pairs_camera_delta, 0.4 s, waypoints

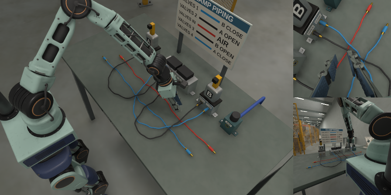R 151 38 1075, 40 59 70, -15 80 -58, 30. Base. Camera 1008, 0 -59 -81

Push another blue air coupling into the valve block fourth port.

position x=+11 y=+90 z=-53 rotation rx=-0.5 ry=+17.1 rz=+22.8 | base forward=+0 left=+0 turn_left=+0.0
